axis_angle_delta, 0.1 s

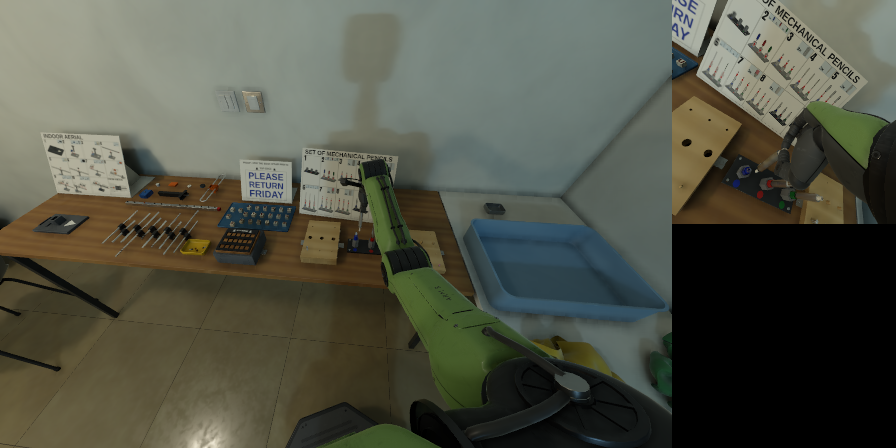R 690 -297 187, -13 6 -99, 90 -41 -14, 0, tips 18 36 106, 19 53 108, 6 44 64, -10 43 57. Base. Head -17 45. Camera 128 -24 737, 67 -20 -71, -29 -96 0

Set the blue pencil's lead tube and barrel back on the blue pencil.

position: 0.0 0.4 -0.2; rotation: 0.02 0.01 1.00 0.5; gripper: 0.0; thumb: 0.0 0.4 -0.2; index: 0.1 -0.5 -0.3; middle: 0.0 0.0 0.1; ring: 0.0 0.0 0.0
base: 0.0 0.0 0.0
